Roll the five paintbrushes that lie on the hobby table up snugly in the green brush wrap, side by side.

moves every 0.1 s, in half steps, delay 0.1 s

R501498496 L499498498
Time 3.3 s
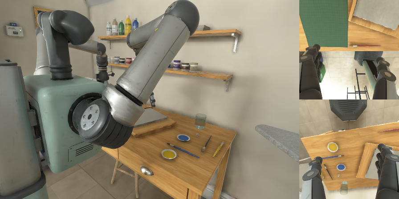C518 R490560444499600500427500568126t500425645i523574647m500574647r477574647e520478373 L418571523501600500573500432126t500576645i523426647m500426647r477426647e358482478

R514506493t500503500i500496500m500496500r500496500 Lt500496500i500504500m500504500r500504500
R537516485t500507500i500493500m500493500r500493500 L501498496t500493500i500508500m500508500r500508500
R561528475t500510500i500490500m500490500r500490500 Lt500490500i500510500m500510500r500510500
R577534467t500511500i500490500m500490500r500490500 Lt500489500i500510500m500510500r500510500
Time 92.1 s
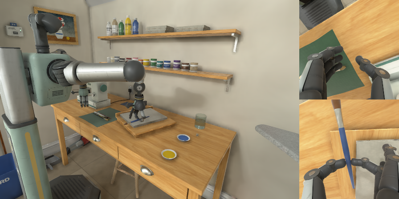C518 R481612495500600500438500578009t500484628i523582643m500511630r477583643e481521424 L357615574500600500463500593030t500525645i523477647m500477647r477477646e301513606

R435496544500464500500e507476559 L460498518500476500500
R435498544501464502500 L460498518500476500500
R435498544501464502500 L460500518500476500500
R435498544500464500500 L462500517500476500500
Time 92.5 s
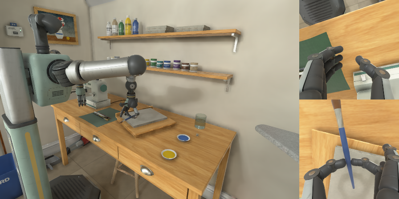C518 R467612505500600500419500558009t500484628i523582643m500511630r477583643e482516436 L349615579500600500446500584030t500525645i523477647m500477647r477477646e288515605

R435498544500462500500 L460498518500476500500
R437498545502464499500 L460498520501478502500
R435498545503464501500e492486577 L462500517501478502500e459504485
R435500544501462502500 L463500517500478500500
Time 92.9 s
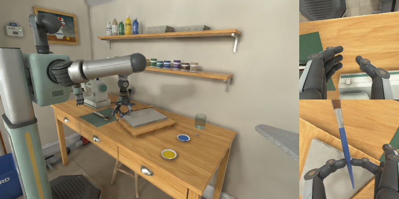C518 R453611515500600500406500533009t500484628i523582643m500511630r477583643e482514452 L340615583500600500432500573030t500525645i523477647m500477647r477477646e276517602

R435498544500462500500 L465498516500480500500
R435500544500464500500 L468498513500482500500
R437500545501464502500 L481498506
R437502545501464502500e473494575
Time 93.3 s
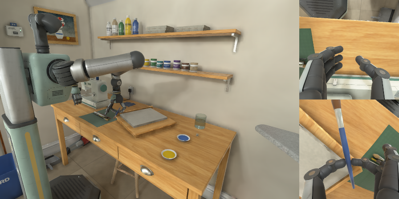C518 R438612525500600500400500505009t500484628i523582643m500511630r477583643e479511469 L333615587500600500422500563030t500525645i523477647m500477647r477477646e266519598

R438504542502464499500
R440506542502464499500
R438508540500464500500
R438510540500464500500
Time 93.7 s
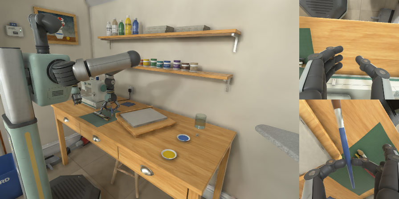C518 R424613535500600500403500477009t500484628i523582643m500511630r477583643e472511486 L333615587500600500422500563030t500525645i523477647m500477647r477477646e265520597

R438514542501464502500
R438518542501462502500e453506565
R440520540502464499500
R440522540502464499500
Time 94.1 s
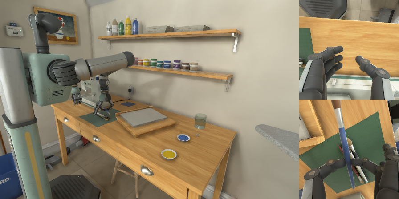C518 R410617545500600500413500451009t500484628i523582643m500511630r477583643e463512501 L333615587500600500422500563030t500525645i523477647m500477647r477477646e265519597

R440522542500464500500
R440520542500464500500 L501498497
R447518535503466501500
R457516528503472501500
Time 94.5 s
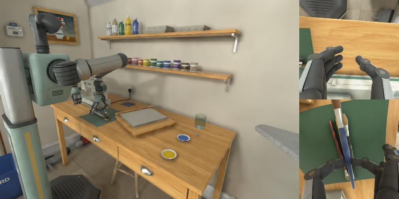C518 R397622554500600500430500429009t500484628i523582643m500511630r477583643e450515514 L333615587500600500422500563030t500525645i523477647m500477647r477477646e266519597

R475508515502484499500
R493500504
hold
R501498497
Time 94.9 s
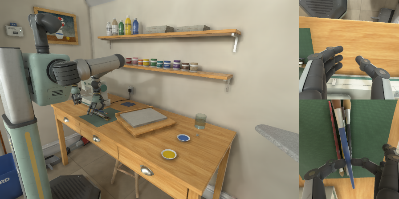C518 R392623557500600500437500422009t500484628i523582643m500511630r477583643e444517518 L333615587500600500422500563030t500525645i523477647m500477647r477477646e266519598

hold
hold
R501498496
R504498494 L501498496
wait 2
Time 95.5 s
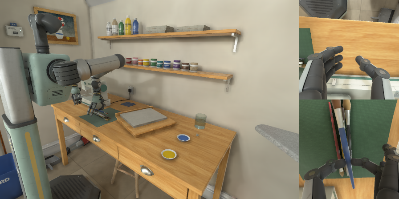C518 R392623557500600501437500422009t500484628i523582643m500511630r477583643e445517518 L333615587500600500422500563030t500525645i523477647m500477647r477477646e266519597

hold
R505508509488506508500
R513520519478512516500
R515524520477514519500
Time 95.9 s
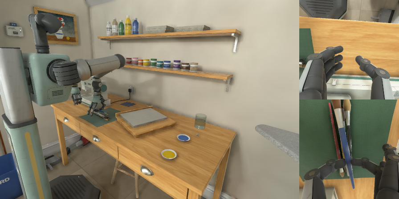C518 R393624558498600497436496423009t500484628i523582643m500511630r477583643e445518518 L333615587500600500422500563030t500525645i523477647m500477647r477477646e266519598

R514524516481514517500
R510522509489508510500
R503520501t500502500m500496498r500499500
R499510498500500500500t500501500m500498499
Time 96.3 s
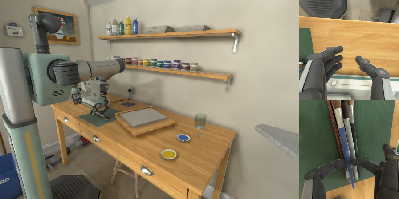C518 R396630562485597483431478431009t500484628i523582643m500511630r477583643e444525519 L333615587500600500422500563030t500525645i523477647m500477647r477477646e266519598

Rt500499500m500501500r500501500
Rr500501500
Rt500499499m500501500
Rt500499500m500501500 L501498497
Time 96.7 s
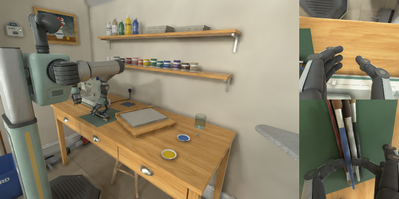C518 R395631562485597483431477431011t500483629i523582643m500512630r477584643e444526519 L333615587500600500422500563030t500525645i523477647m500477647r477477646e266519598

Rt500496500m500503500
Rt500495500m500505500
Rt500496500
Rt500499500i500508495m500504500r500508495
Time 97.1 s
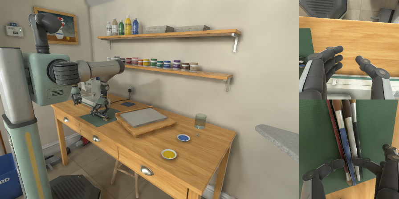C518 R395631562485597483431477431016t500481628i523582643m500515630r477583643e444526519 L333615587500600500422500563030t500525645i523477647m500477647r477477646e266519598

Ri500511493r500510493
Ri500511493r500511493
Ri500510493r500510493
Ri500509494r500509494
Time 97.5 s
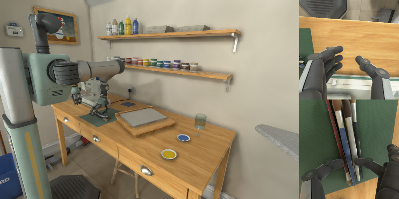C518 R395631562485597483431478431021t500479628i523591638m500518630r477592637e444526519 L333615587500600500422500563030t500525645i523477647m500477647r477477646e266519598

R499494498i500508494r500507495
R499476498t500500501m500500501r500504496e498478501
R501458497i500502498r500502498e501466497
R501452497i500503497r500502498e502470495
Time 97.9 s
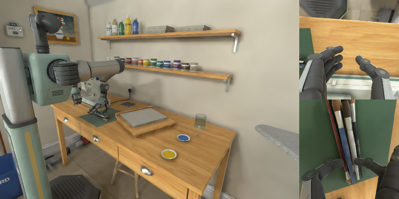C518 R395629562485597483431477431021t500479628i523600632m500519630r477600631e444524519 L333615587500600500422500563030t500525645i523477647m500477647r477477646e266519598

R499458496
R499474496
hold
Ri500503497
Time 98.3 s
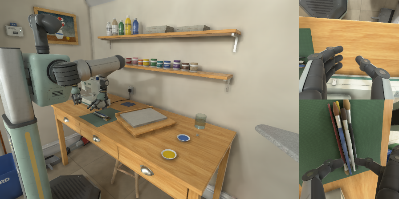C518 R395621562485597483431478431021t500479629i523599632m500519631r477602629e445519518 L333615587500600500422500563030t500525645i523477647m500477647r477477646e266520597

hold
Ri500504497
Rt500494507i500500499m500506506r500497503
Rt500480515i500492506m500523515r500488509
Rt500460517i500480512m500543516r500478514
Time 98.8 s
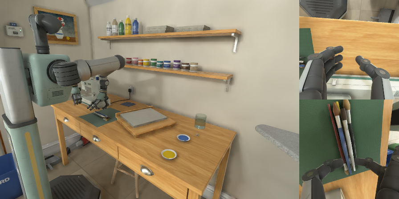C518 R395621562485597483431478431023t500479630i523600631m500520632r477602630e445519518 L333615587500600500422500563030t500525645i523477647m500477647r477477646e266520597

Rt500454511i500476514m500548509r500475514
Rt500462503
R501498497r500490505
Rt500489497m500506499r500496502
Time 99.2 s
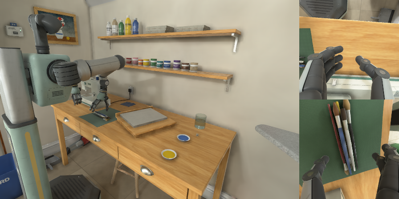C518 R395621562485597483431478431115t500435648i523578645m500568648r477578645e445519518 L333615587500600500422500563030t500525645i523477647m500477647r477477646e266520598

hold
R501500497501500497500t500500499i500497500m500498500r500497500
R505502490510496492500t500504499i500494500m500494500r500494500
R507502483518490485500t500508500i500491500m500491500r500491500
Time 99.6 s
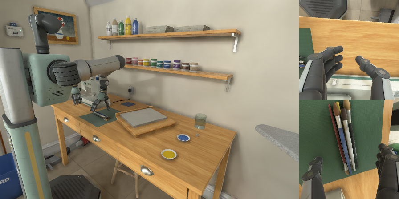C518 R396621562486598483431478431126t500425645i523574647m500573647r477574647e444519518 L333615587500600500422500563030t500525645i523477647m500477647r477477646e266520598

R507502478523490481500t500510500i500490500m500490500r500490500
R508502480521490482500t500511500i500490500m500490500r500490500
R506502487513494489500i500490500m500489500r500490500
Rt500507500i500489500m500490500r500489500
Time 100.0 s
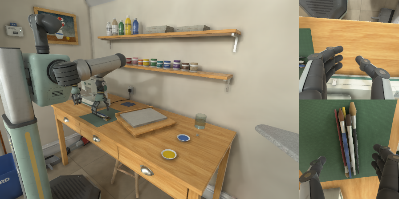C518 R397622559499600498435497424108t500436645i523562647m500561647r477562647e447516516 L333615587500600500422500563030t500525645i523477647m500477647r477477646e266520597

Rt500506500i500489500m500489500r500488500
Rt500506500i500490500m500491500r500490500
Rt500507500i500496500m500496500r500495500
R499510496t500508500i500496500m500496500r500497500
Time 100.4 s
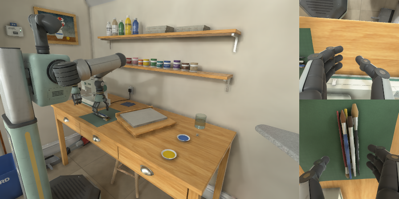C518 R398622558500600500435500424088t500443646i523550647m500549647r477549647e447515516 L333615587500600500422500563030t500525645i523477647m500477647r477477646e266520597

R499526496t500504500i500499500m500500499r500499500
R501534497t500501500i500497500m500497500r500497500
R502532499t500499499m500499500r500499500
R501528497t500503499i500499500
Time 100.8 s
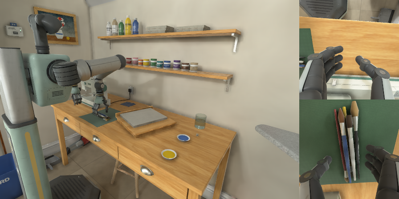C518 R398627558500600500435500424081t500448646i523547647m500547647r477546647e447519517 L333615587500600500422500563030t500525645i523477647m500477647r477477646e266520598

R501522496t500502500r500499500
R499512498t500506500i500498500m500497500r500497500
Rt500503500i500499500m500499500r500500499
Rt500503500r500499500
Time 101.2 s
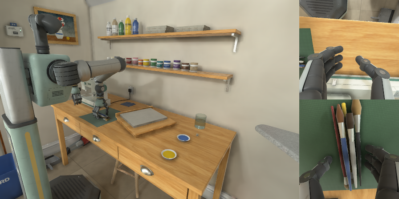C518 R398632558500600500435500424078t500450645i523546647m500546647r477545647e446522517 L333615587500600500422500563030t500525645i523477647m500477647r477477646e266520598

Rt500501500i500499500m500499500r500499500
Rt500503500i500496500m500496500r500495501
Rt500507500i500492500m500492500r500492500
Rt500510500i500490500m500489500r500495500
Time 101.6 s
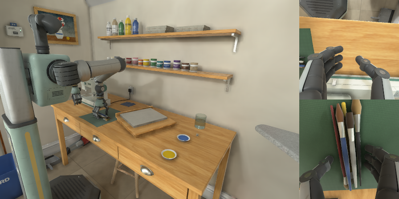C518 R398632558500600499435500424074t500452645i523544647m500544647r477544646e446522517 L333615587500600500422500563030t500525645i523477647m500477647r477477646e266520597

Rt500511500i500495500m500495500r500495500
Rt500504500i500495500m500495500r500495500
Rt500505500r500495500
Rr500498500
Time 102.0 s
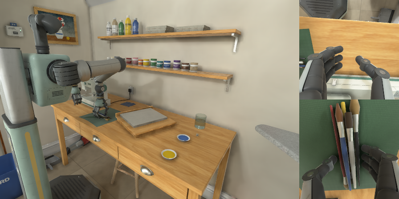C518 R398632558500600500435500424057t500462645i523536647m500537647r477538647e446522517 L333615587500600500422500563030t500525645i523477647m500477647r477477646e266520598

Rt500501500i500499500m500499500
Rt500501500i500499500m500499500r500499500
Rt500504499i500497500m500497500r500497500
Rt500508498i500495499m500495499r500495499
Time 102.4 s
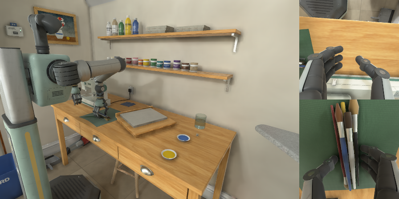C518 R398632558500600500435500424054t500463645i523534647m500535647r477536647e446522517 L333615587500600500422500563030t500525645i523477647m500477647r477477646e266520598

Rt500501500i500500499m500499500r500498500
Ri500501500
hold
Rt500498500
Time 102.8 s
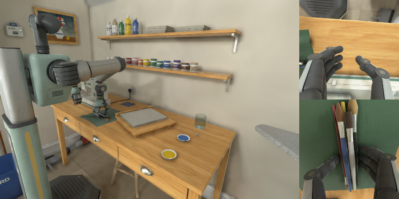C518 R398632558500600500435500424049t500466645i523533646m500533646r477534646e446522517 L333615587500600500422500563030t500525645i523477647m500477647r477477646e266520598

Rt500498500i500501500m500502500r500501500
Rt500496500i500504500m500505500r500504501 L504498492
Rt500496500m500506500r500505501 L508500487
R501498497r500506501 L511500483
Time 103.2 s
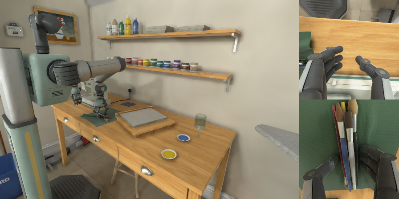C518 R398632558500600500435500424053t500464645i523534647m500535647r477534646e446522517 L334615586500600500422500563030t500525645i523477647m500477647r477477646e266520598

R501496496m500502500r500505500 L511500483
R499478496m500499500r500504500 L511500483
R499458496t500502500i500499500r500499500 L511500483e524490509
R499456492500506500500t500505500i500495500m500495500r500494500 L514500480
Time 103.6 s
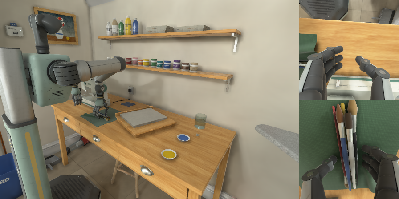C518 R398630558500600500435500424060t500461645i523537647m500539647r477539647e446521517 L336615583500600500422500563030t500525645i523477647m500477647r477477646e270519599

R501466485500516500500t500509500i500491500m500492500r500490500 L517500475
R501478478500526500500t500511500i500489500m500490500r500488500 L518500473
R501484472500532500500t500511500i500489500m500488500r500488500 L518500473
R500488470500534500500t500503500i500499500m500498500r500498500 L518502473
